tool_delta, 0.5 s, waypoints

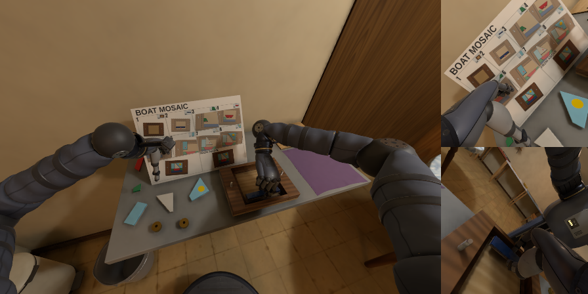R 157 479 284, -18 94 -28, 26 -23 -94, 8, tips 15 31 124, 16 64 125, 6 45 62, -10 43 56, -22 41 51. L -204 391 337, 0 100 0, 1 0 -100, 96, tips 15 12 123, 21 -106 124, 4 -106 125, -12 -107 122, -28 -104 102. Base. Camera 522, 0 68 73, 100 0 0

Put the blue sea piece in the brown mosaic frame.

R502496509500500500492t501511497i501489497r500500500l501499500 L500500500 B500500500
